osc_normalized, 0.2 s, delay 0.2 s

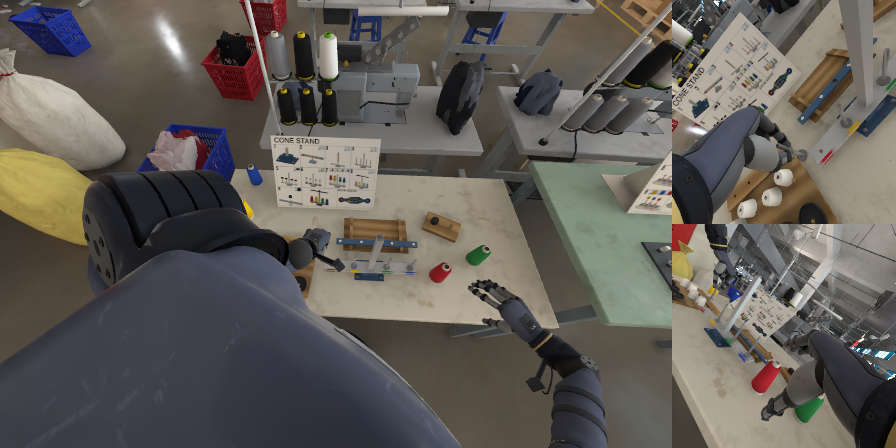R 493 -154 167, 12 59 -80, 20 77 60, 96, tips 15 -12 123, 21 106 124, 4 106 125, -13 107 122, -28 104 102. L 298 300 151, 0 0 -100, -92 -40 0, 0, tips 15 -37 125, 16 -54 126, 7 -46 63, -10 -42 56, -22 -42 51. Base. Head 44 60. Camera 98 46 889, 36 35 -87, 70 -72 0

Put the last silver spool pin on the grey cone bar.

[0.000, 0.000, 0.000, 0.000, 0.000, 0.000, -1.00, 0.000, 0.000, 0.000, 0.000, 0.000, 0.000, 0.000, 0.000, 0.000, 0.000, 0.000, 0.000, 0.000, 0.000, 0.000, 0.007, -0.022, -0.042, -0.001, 0.017, -0.012, 1.00, 0.000, 0.000, 0.000, 0.000, 0.000, 0.000, 0.000, 0.000, 0.000, 0.000, 0.000, 0.000, 0.000, 0.000, 0.000, 0.000, 0.000, 0.000, 0.000, 0.000]
